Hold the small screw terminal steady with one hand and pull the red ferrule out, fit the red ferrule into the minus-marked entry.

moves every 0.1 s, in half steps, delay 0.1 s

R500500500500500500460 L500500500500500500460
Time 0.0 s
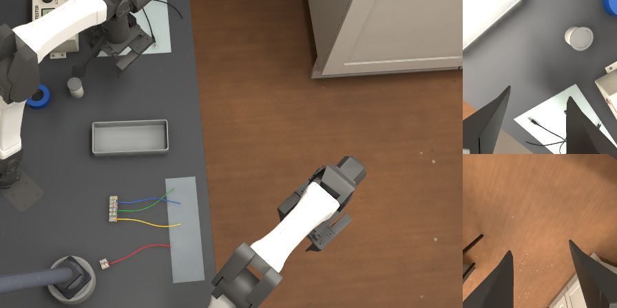C569 R561861336498600499426499567075 L453862436500600498426501568075

R493500498500502500460 L500500492500500497460
R482502495501502501460 L500502479503500494460
R461504487501506504500 L497500452504498486460
R433504480504510507500 L500496419505496476472
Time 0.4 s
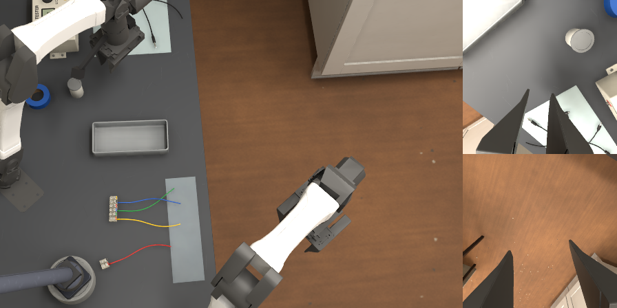C569 R559862335497600499426498568062 L452863433502600499426502568006

R402502478505514509460 L503494384504496466500
R377502477505518512470 L504498359502498458500
R358508475504520513500 L501504343497500455500
R350514471499520514500 L499508339488500454500
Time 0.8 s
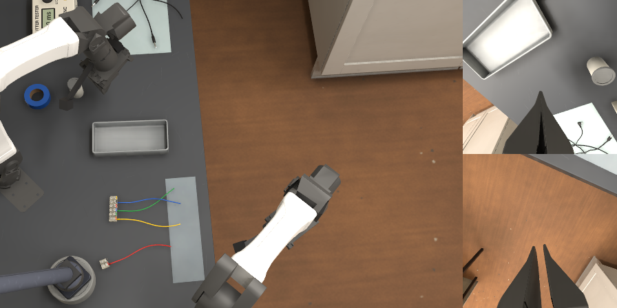C569 R543863332492600501432493573009 L453862415521598501427515567000

R346522470498520515500 L500512336479502457500
R344526468495520515500 L501514332474504459500
R346526473492520515500 L504518326469508463500
R347524480489520515500 L507520326465510467500
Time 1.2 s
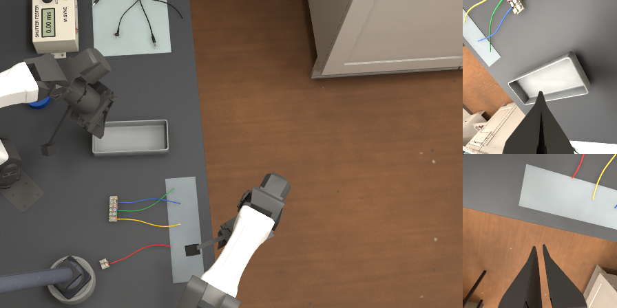C569 R514867328482598501443489582009 L453864384548587487437544564000

R346526485488518514500 L509526325462512470500
R345532487485518513500 L508532328459514475500
R352536486484516512500 L504536335458516481500
R363538486484516509500 L499534344460518485500
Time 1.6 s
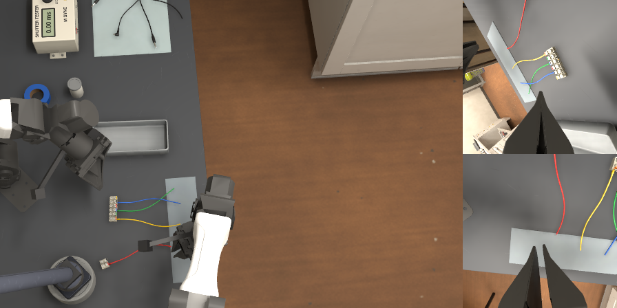C569 R489872327474596495453491588009 L454868356558573464451567556000

R382536489484514506500 L494530362464518490500
R397536488483512505500 L496528382469516493500
R417532489484508503500 L496528409476512497500
R435526491487506504500 L498528432482510501500
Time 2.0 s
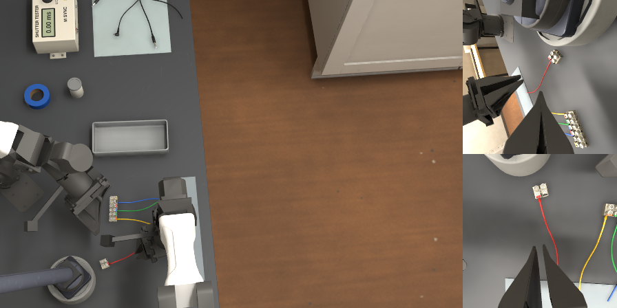C569 R471877327470595491460496591009 L454872334558561445460579546000

R455518495490504504500 L498522453487508501500
R471514494 L499516469
L497510481
R490506495
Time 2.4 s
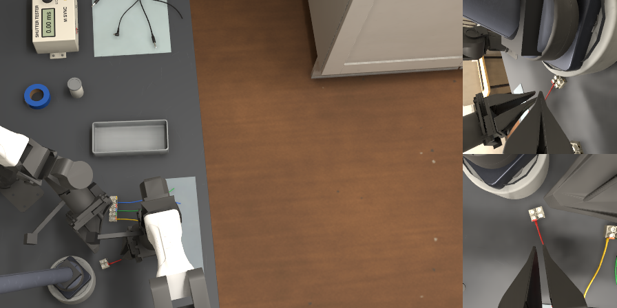C569 R465879327469594488461499592009 L453874328556557440462582543000

L497506497499500501500
hold
hold
R489510491497496503500 L499516496498500504500
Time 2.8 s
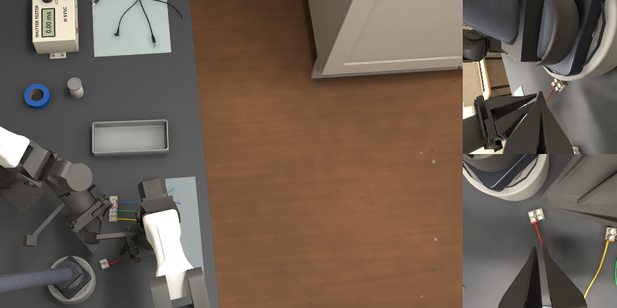C569 R465879327469594488461499592009 L453874328556557440462582543000

R479518486498490507500 L500532492498502507500
R474526480498486510500 L503546489500502508500
R474528480498484510500 L505548487498502507500
R478524485498486507500 L503540489497502506500
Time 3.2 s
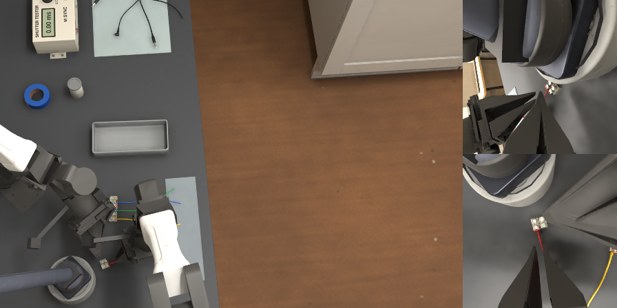C569 R462882325466593486456497590009 L455880326554559440459581543000

R485518489500490506500 L502530493
L499518496
R496510493
hold
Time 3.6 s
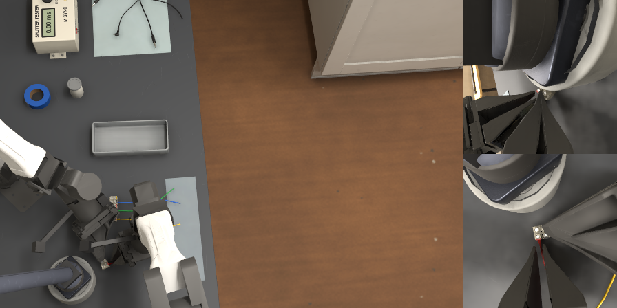C569 R460884324465593486453496588009 L456883326553559439459581542000

hold
R496504493
R493506493 L496506498
R492506494496500501500 L499508499
R492508494 L497508497
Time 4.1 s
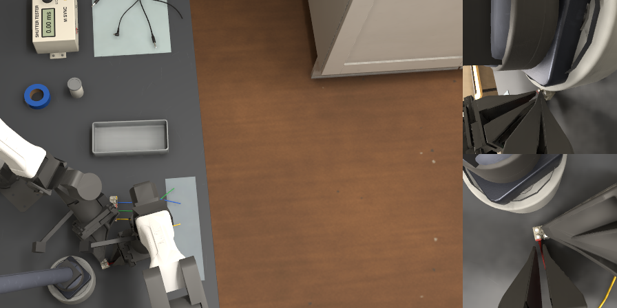C569 R460884324465593486453496588009 L456884326553559439459581542000

R492508494 L497506497
L500506500499500501500
R495506494 L501508504499498501500
L496510504498498504500
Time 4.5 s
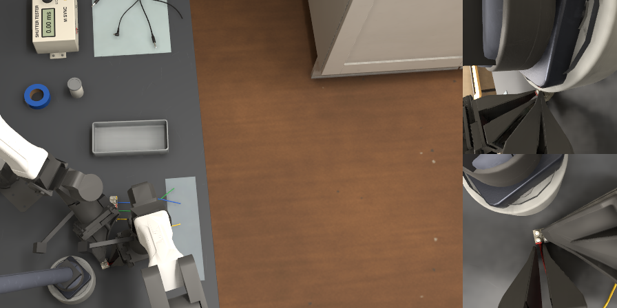C569 R459885324465592485453496588009 L456885326553559439458580542000

R496508493 L490516507501498507500
L480530513506498513500
R499506493497502503500 L468546521510496520500
L455562528516496526500
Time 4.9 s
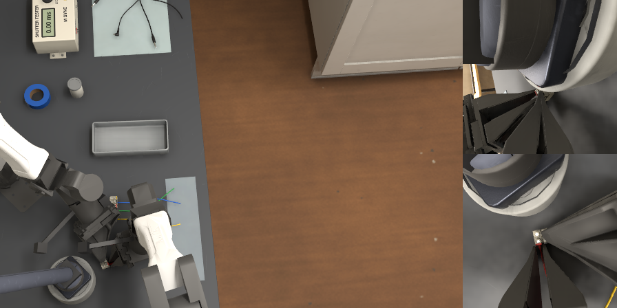C569 R459885324465592485453496588009 L456885326553559439458580542000

L443576533520496534500
L439578534519496536500
hold
R499506493499500501500
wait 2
R496502501
R494498508501500501500
R492498510
R492498510503500503491
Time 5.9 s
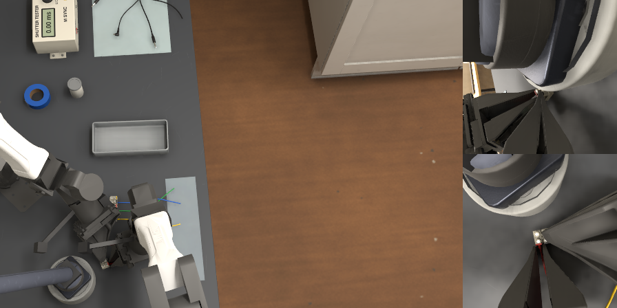C569 R459885324464592485453496588009 L456885327553560440458580543000

R494498508
hold
R493498507501500501500
R495498507
R502500509503502500500
R509502510503502497500
R512504511
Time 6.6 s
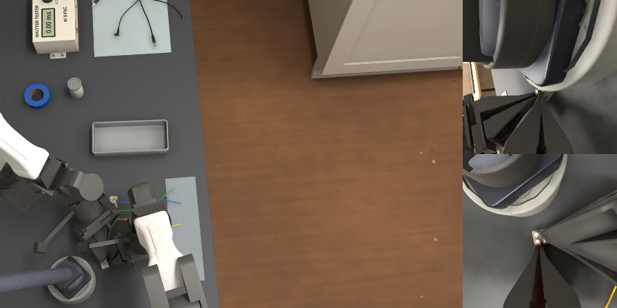C569 R459885324464592486453496588002 L456885327553560440458580543000

R514504512
R516504515502502496500
R518506516503502494500
R516504515
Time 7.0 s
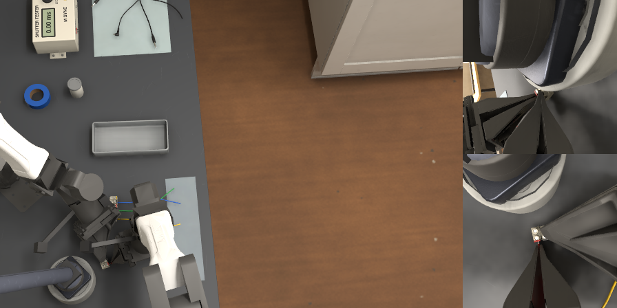C569 R460885325464592486454496588002 L456885327553560440458580543000

R514502512502500496500
R509500510501500499500
R507500507500498500500
R503500506
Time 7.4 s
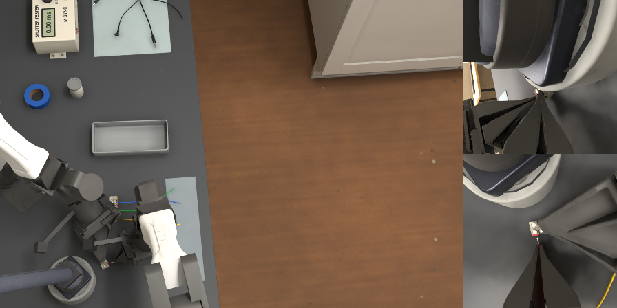C569 R462885326465592486454495588002 L456885327553560440458580543000

R501500504
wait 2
R497500503
R493500504
R490500507499500501500
R487498509
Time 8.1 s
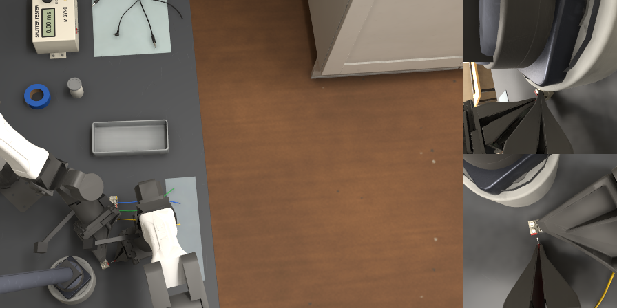C569 R461885326465592486453496588002 L456885327553560440458580543000

R485498511
R485498511500500503500
R488500508
hold
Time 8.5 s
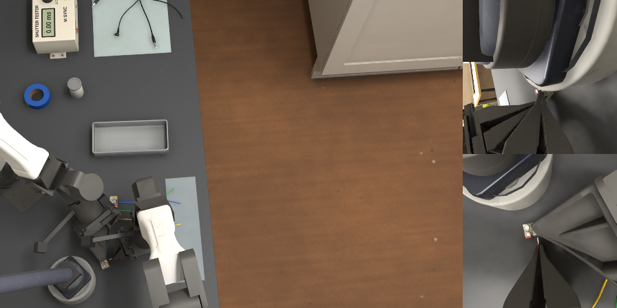C569 R460885327464592486453495588002 L456885327553560440458580543000

R494502497499500501500
R496506493497500500500
R498506491
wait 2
R498506491
R496504490
R495502491499500501500
R495500491501500501500
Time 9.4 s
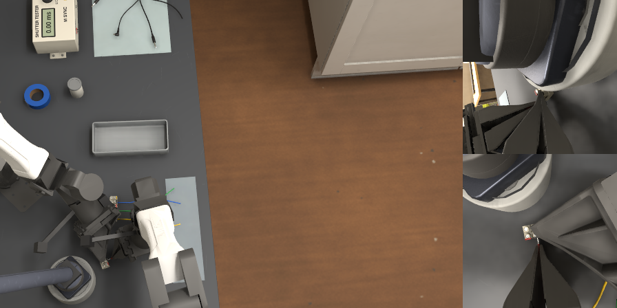C569 R460885327464592485454496588002 L456885327553560440458580543000

R491498490501498501500
R488498487
R488498484499498501500
R485496481497498503500
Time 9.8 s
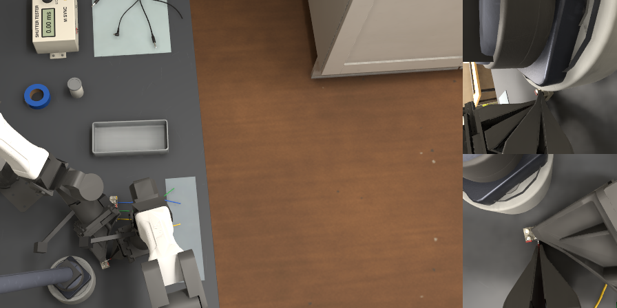C569 R459885327464592486453495588002 L456885327553560440458580543000

R484496479496496504500
R486496478494496505500
R487496480
hold
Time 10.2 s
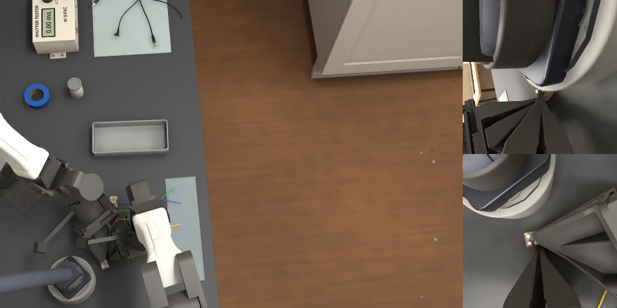C569 R458885326464592486453495588002 L456885327553560440458580543000

hold
R498498491497500503500
R506500500500500500510
R507500502499500499508
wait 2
R501498504 L445572531520496534500
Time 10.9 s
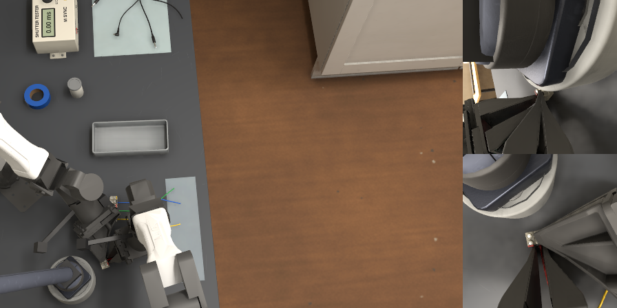C569 R458885326464592486453495588010 L456885327553560440458580543000

R503492506503500500500 L463554525516496523500
R505482509506500500500 L485532519512496513500
R508464509 L498510513507496505500
R512448511 L508492506501498499500
R514444512 L510486505503498497500
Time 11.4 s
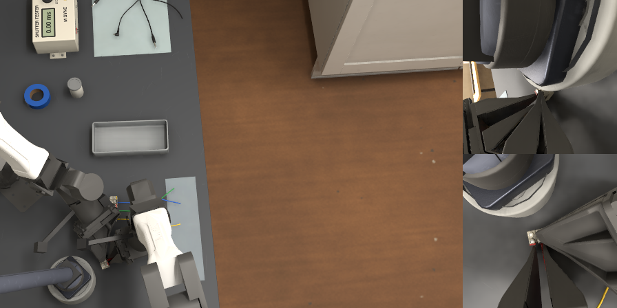C569 R459882326464592486453495588010 L456885326553559439458580542000

R515448511503500500520 L508480503503498497530
R514452509 L502462509502500496500
R514456509 L495450515502502496500
R511458515 L485448522
